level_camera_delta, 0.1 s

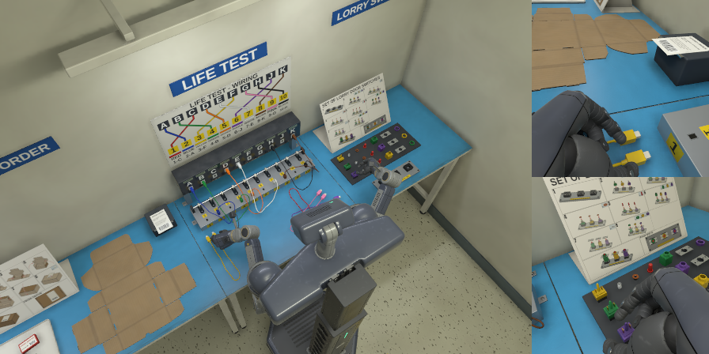R 381 1680 1116, -61 76 21, 32 0 95, 12, tips 15 28 124, 15 66 125, 7 43 74, -10 40 66, -21 39 60. L -317 1794 835, -33 77 55, 85 0 52, 12, tips 15 -28 124, 15 -66 125, 6 -43 74, -10 -41 66, -21 -39 59. Base. Camera 1855, -4 84 54, 100 5 0

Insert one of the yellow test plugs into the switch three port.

R500500500500500500499t499501500i500500500m500500500r500500500l500500500 L501513499500500500501t500500500i500500500m500499500r500500500l500500499 B500500500
